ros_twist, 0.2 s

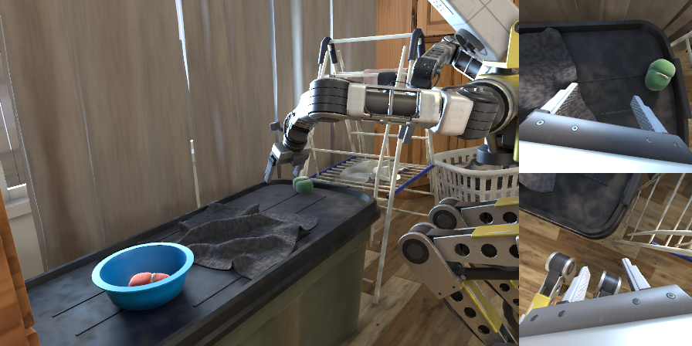R 303 -67 636, 21 15 -97, 57 -82 0, 59. L 580 195 548, 49 -14 -86, -32 -95 -3, 97. Camera -188 1173 917, 64 -72 -28, -76 -64 -7

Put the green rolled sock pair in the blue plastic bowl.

right_twist: {linear: {x: 0.000, y: 0.000, z: 0.000}, angular: {x: 0.00, y: 0.00, z: 0.00}}
right_gripper: {position: 0.059}
left_twist: {linear: {x: 0.020, y: -0.230, z: -0.016}, angular: {x: 0.00, y: 0.10, z: -0.46}}
left_gripper: {position: 0.097}
